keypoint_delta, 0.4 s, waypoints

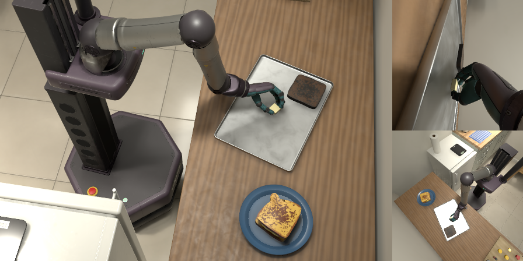R 248 1517 920, 57 63 -52, 75 -14 65, 23, tips 14 29 124, 21 68 125, 4 66 125, -12 61 121, -28 63 109. Base. Camera 2355, -2 88 48, 100 2 0

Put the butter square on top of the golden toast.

R496470494506497501499498496t501502500i500497499m500500500r500500500l500500500 B500500500
